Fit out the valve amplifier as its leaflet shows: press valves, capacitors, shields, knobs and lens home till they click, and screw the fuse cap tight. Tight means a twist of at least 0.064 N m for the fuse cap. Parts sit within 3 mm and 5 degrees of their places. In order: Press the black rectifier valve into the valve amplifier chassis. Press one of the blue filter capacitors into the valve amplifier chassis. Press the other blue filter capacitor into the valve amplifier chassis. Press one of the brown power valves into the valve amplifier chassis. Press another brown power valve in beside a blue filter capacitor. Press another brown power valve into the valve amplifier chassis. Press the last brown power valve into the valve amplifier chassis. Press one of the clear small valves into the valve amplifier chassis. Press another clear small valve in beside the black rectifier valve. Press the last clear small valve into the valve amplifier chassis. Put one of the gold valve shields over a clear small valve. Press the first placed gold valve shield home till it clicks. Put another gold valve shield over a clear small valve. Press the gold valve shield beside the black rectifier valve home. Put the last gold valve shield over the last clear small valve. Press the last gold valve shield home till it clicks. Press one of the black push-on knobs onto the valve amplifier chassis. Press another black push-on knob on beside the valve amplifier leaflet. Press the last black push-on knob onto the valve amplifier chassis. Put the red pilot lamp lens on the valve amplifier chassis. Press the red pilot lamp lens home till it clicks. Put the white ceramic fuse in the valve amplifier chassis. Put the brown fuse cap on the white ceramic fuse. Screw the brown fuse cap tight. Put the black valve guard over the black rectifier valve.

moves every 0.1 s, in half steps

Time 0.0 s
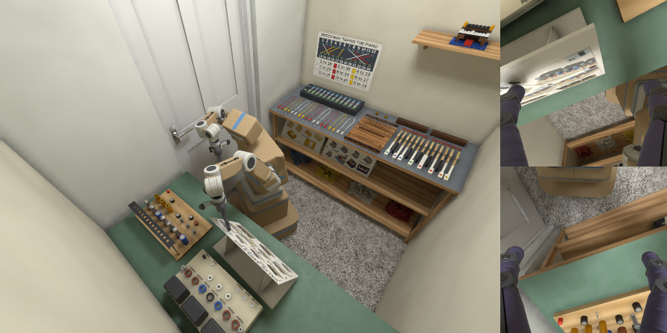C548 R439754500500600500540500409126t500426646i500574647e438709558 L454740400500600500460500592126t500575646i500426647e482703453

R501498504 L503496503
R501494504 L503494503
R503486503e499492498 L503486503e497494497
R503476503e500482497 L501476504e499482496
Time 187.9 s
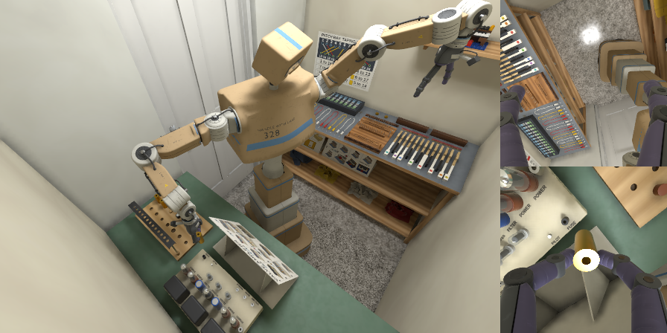C548 R426745379500600500495500600019t500484645i500520646e395650414 L659620453500600500411500453126t500575646i500426647e607589481

Rt500534479
hold
hold
R501502502 L501504502
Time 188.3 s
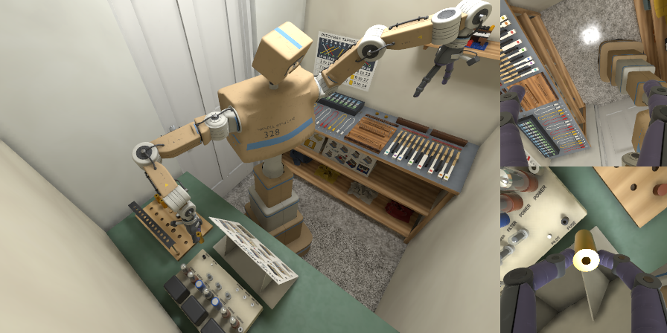C548 R426745379500600500495500600019t500484645i500520646e395650414 L659621453500600500411500453126t500575646i500426647e608589481

R501512504e502514496 L500514507e502518499
R501528504e502530496 L500530507e502536499
R501544504e504542495 L500546507e502546499
R501552502e504544492 L501554504e500546497
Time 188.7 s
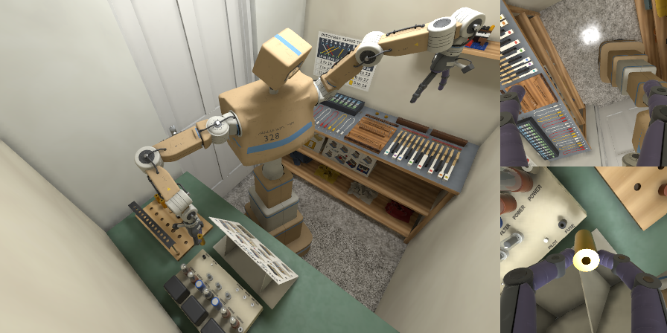C548 R426753379500600500495500600019t500484645i500520646e395655414 L659628454500600500411500453126t500575646i500426647e607594481

R501546502e504542495 L501550504e500546497
R501540502e502542496 L501544504e503546498
R501538504e502542499 L501538504e503546498
R501532504e500540500 L501532504e505548496
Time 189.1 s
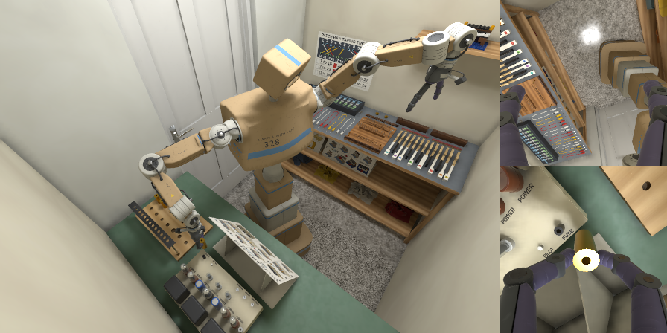C548 R426763379500600500495500600019t500484645i500520646e395663413 L659638453500600500411500454126t500575646i500426647e607603481

R500516503e500526500 L501518504e506538495
hold
hold
L501500504
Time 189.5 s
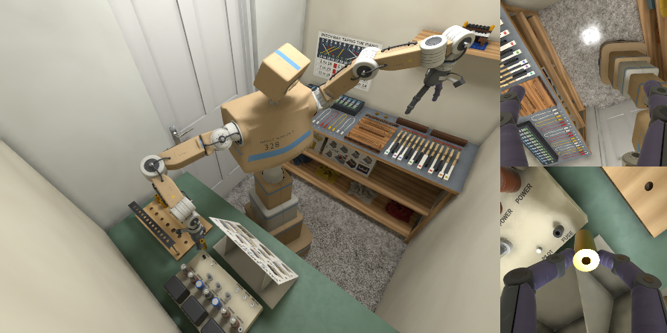C548 R426764379500600500495500600019t500484645i500520646e395666413 L659639454500600500411500453126t500575646i500426647e608608481

hold
hold
R506494495500498500500
R512490483500496500500
R524482462500492500500
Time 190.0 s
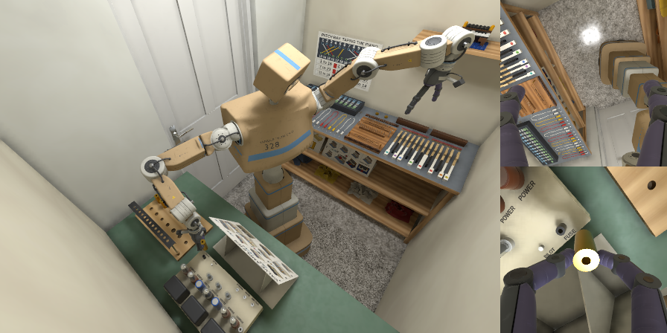C548 R427763377500600500494500600019t500484645i500520646e396667412 L659639454500600500411500453126t500575646i500426647e608608481

R537476440500486500500
R543474428500484500500
R544476429500484500500e550528443
R543478430498484501500e556502438
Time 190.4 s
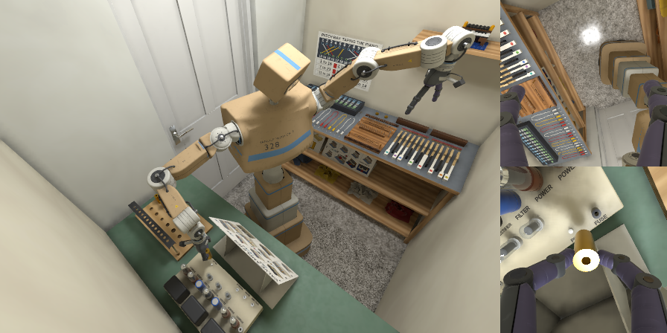C548 R435759364501600501484499599019t500484645i500520646e404675403 L659639453500600500411500453126t500575646i500426647e608608481

R545472424498484501500i500448460e567486432
R551468414498482501500e582478426
R553468410498480501500e593476430
R551472412498480501500e604474435
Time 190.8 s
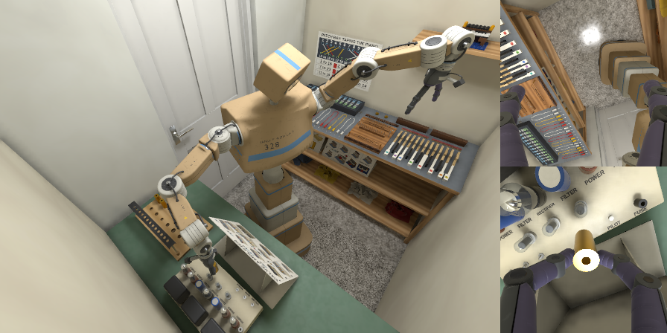C548 R445754346501600501471499596019t500484645i500520646e419671389 L659639453500600500411500453126t500575646i500426647e607607481

R549480418498482501500e612472443
R547486422498484501500e628476451
R538490434497486502500e627488462 Le505504496
R530490450496488501500e618506477
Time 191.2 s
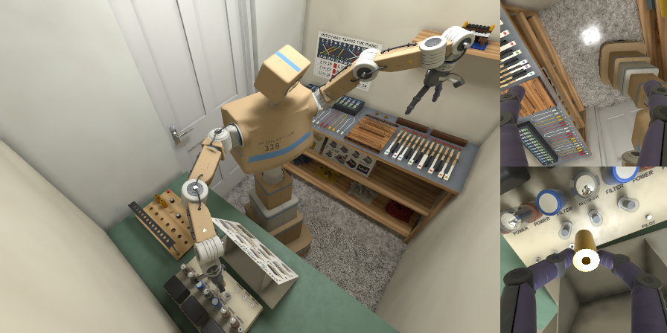C548 R454751330500600502460498592019t500484645i500520646e443666379 L659639453500600500412500453126t500575646i500426647e608609481

R522494469497492500500e600516487
R512498483497496500500e575524496
R507494492
R502496503498498501500
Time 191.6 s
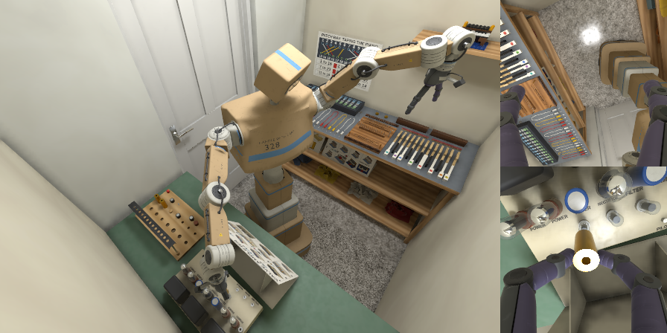C548 R458750324501600500456500590019t500484645i500520646e458669378 L659639453500600500411500453126t500575646i500426647e607607481

hold
hold
hold
hold
Re511508502
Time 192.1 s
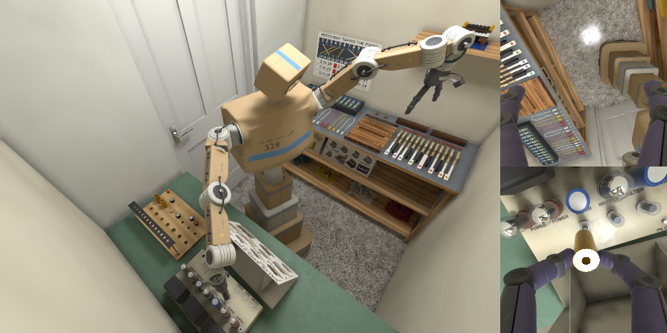C548 R458750324500600500456500590019t500484645i500520646e459669378 L659639454500600500411500453126t500575646i500426647e607607481

R499498508e524518502
Re532524503
Re531524504
R502500506e522520503
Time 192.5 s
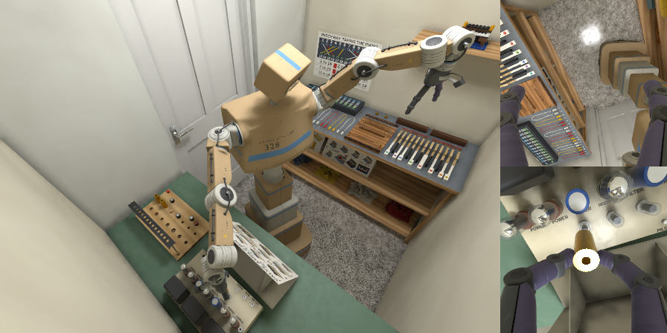C548 R458750324500600500456500590019t500484645i500520646e464673378 L659639453500600500411500453126t500575646i500426647e607607481

R502510506502500503500e504510505
R502520509504500502500e493504500
R500526510504502502500
R500528507
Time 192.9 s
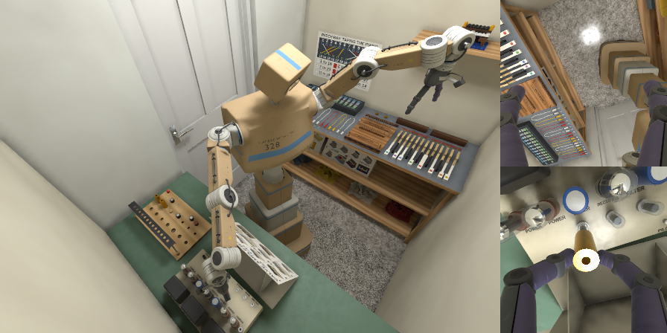C548 R458755324499600503456497590019t500484645i500520646e464675379 L659639454500600500411500453126t500575646i500426647e607607481

R500526507
R500530507
R499540506
R501542504
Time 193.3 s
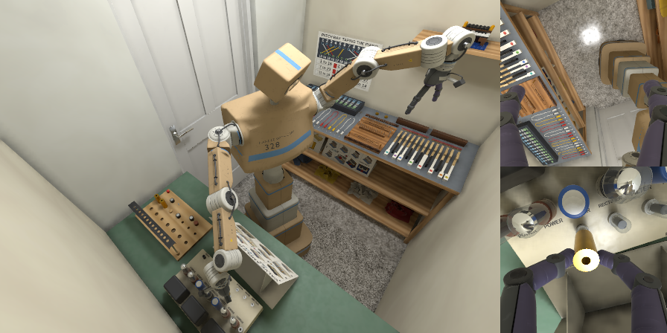C548 R458762324498600503456497590019t500484645i500520646e464679379 L659639454500600500411500453126t500575646i500426647e607607481

R499536506
R499524506
R500518507
R500516507
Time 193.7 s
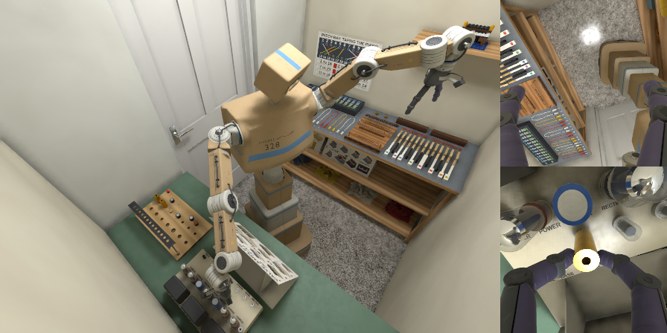C548 R458768324498600503457497590019t500484645i500520646e463683380 L659639454500600500411500453126t500575646i500426647e607607481

R499518508e490502500
R499520508t500533481e486494498
R499506506499500498500e490492497
hold
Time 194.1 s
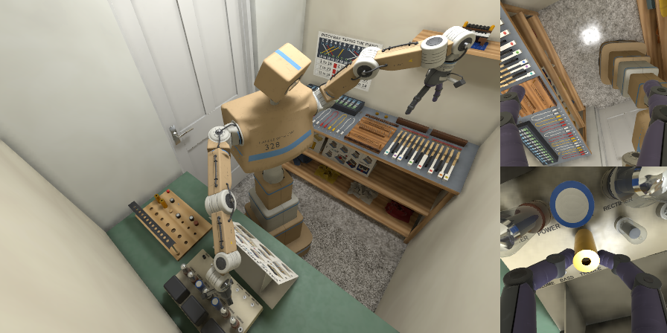C548 R458771324498600502456497590019t500484645i500520645e461682380 L659639453500600500411500453126t500575646i500426647e607607481

R499502508
hold
Rt500522490i500463480
R498500507t500504499i500493498e508510501
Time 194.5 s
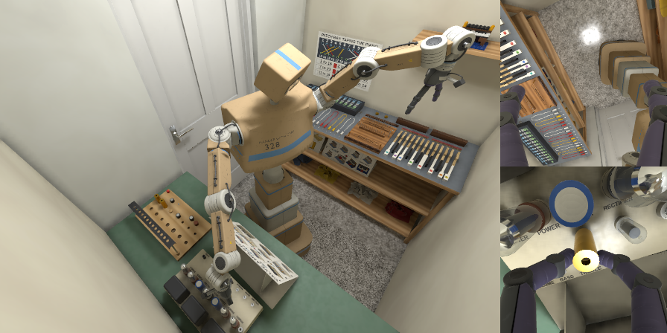C548 R458771324499600502456498590019t500484645i500520646e461682379 L659639454500600500411500453126t500575646i500426647e607607481

R498498507t500498500i500501500e512516503
Rt500497500i500503500
Rt500497500i500503500
hold
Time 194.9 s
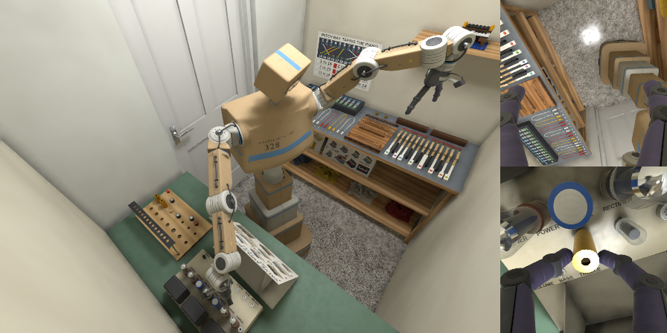C548 R458771324499600502456497590026t500480645i500523646e462683380 L659639453500600500411500453126t500575646i500426647e607608481

hold
Rt500497500
R499490506t500496500
R499478506
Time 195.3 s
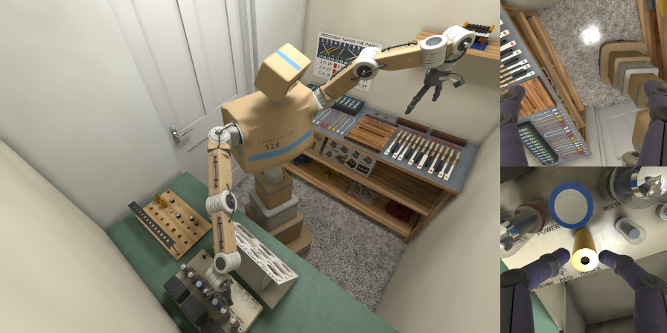C548 R458770324499600502456497590031t500476645i500524646e462683380 L659639454500600500411500453126t500575646i500426647e607607481

R498468507501500502500
R496470508t500499501i500501501
R499474508
hold
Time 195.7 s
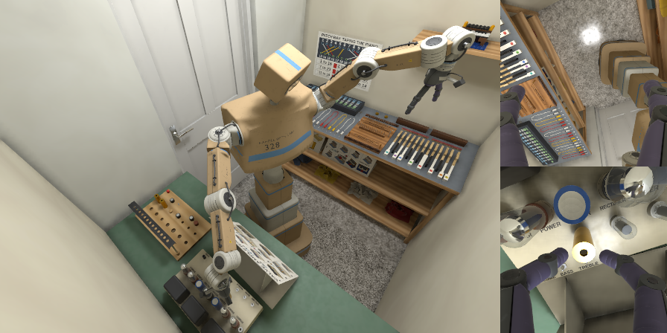C548 R458765324498600503456497590034t500475646i500525647e461679379 L659639454500600500411500453126t500575646i500426647e607607481

hold
hold
Rt500510500i500490500
Rt500504499i500494499
Rt500516494i500477491
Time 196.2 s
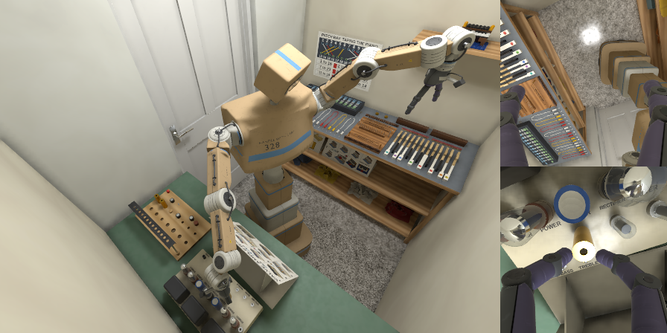C548 R458765324498600503456497590022t500481646i500520647e461679379 L659639453500600500411500453126t500575646i500426647e607607481

Rt500506500i500494500
Rt500502502
Rt500499503i500504504
Rt500513494i500481491
